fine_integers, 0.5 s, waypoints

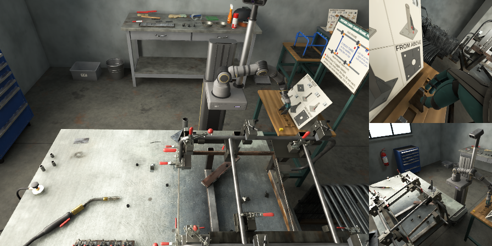R 66 555 93, 0 24 -97, 100 2 0, 17, tips 13 25 105, 18 54 105, 3 55 106. Base. Camera 1550 -329 1198, -76 3 -66, 1 100 3
6567,55452,9295,-20734,-21107,-2541,1712,1280,2483,10488,1816,5427,10547,343,5483,10560,0,0,0

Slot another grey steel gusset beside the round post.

6578,55790,5865,-20722,-21104,-2560,1547,1278,2541,10490,1819,5386,10545,359,5416,10497,24,13,-11
